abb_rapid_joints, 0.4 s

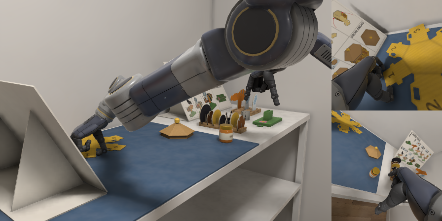R joints 66 59 -67 127 48 -98 40, 423 -236 168, 0 0 -100, 100 0 0, 72, tips 15 -12 123, 16 105 124, 6 43 74, -10 40 66, -21 39 60. L joints 12 66 -64 37 18 -84 91, 676 261 7, 0 0 -100, -40 -92 0, 34, tips 15 -13 110, 15 -82 111, 6 -44 74, -10 -40 66, -22 -39 60. Torso joints 578. Base. Camera -196 596 340, 79 -58 -21, -59 -81 0
T_ROB_R: MoveAbsJ [65.8,59.4,-67.1,127.0,47.6,-98.1,39.6], vmax, fine, tool0;
T_ROB_R: g_MoveTo 71.8;
T_ROB_R: Set_thumb [15.1,-12.3,123.0];
T_ROB_R: Set_index [15.6,105.5,123.8];
T_ROB_R: Set_middle [5.9,43.5,74.1];
T_ROB_R: Set_ring [-10.2,40.1,66.3];
T_ROB_R: Set_little [-21.4,39.3,59.6];
T_ROB_L: MoveAbsJ [12.3,65.9,-64.1,37.3,18.1,-84.4,91.1], vmax, fine, tool0;
T_ROB_L: g_MoveTo 34.4;
T_ROB_L: Set_thumb [14.6,-13.2,110.2];
T_ROB_L: Set_index [15.2,-81.6,111.3];
T_ROB_L: Set_middle [6.3,-43.6,73.9];
T_ROB_L: Set_ring [-10.0,-40.2,65.8];
T_ROB_L: Set_little [-21.7,-39.0,59.6];
Set_torso [578.4];
Set_base [0.0,0.0,0.0];

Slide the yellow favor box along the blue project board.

T_ROB_R: MoveAbsJ [65.8,59.4,-67.1,127.0,47.7,-98.2,39.6], vmax, fine, tool0;
T_ROB_R: g_MoveTo 71.6;
T_ROB_R: Set_thumb [14.9,-12.0,123.1];
T_ROB_R: Set_index [15.7,105.6,124.2];
T_ROB_R: Set_middle [5.9,43.5,74.0];
T_ROB_R: Set_ring [-10.2,40.1,66.2];
T_ROB_R: Set_little [-21.2,39.4,59.6];
T_ROB_L: MoveAbsJ [12.3,65.7,-64.1,37.1,18.1,-84.2,91.2], vmax, fine, tool0;
T_ROB_L: g_MoveTo 27.8;
T_ROB_L: Set_thumb [16.6,-17.1,106.1];
T_ROB_L: Set_index [16.1,-75.5,107.1];
T_ROB_L: Set_middle [6.4,-43.7,74.0];
T_ROB_L: Set_ring [-10.0,-40.2,65.9];
T_ROB_L: Set_little [-21.5,-39.0,59.6];
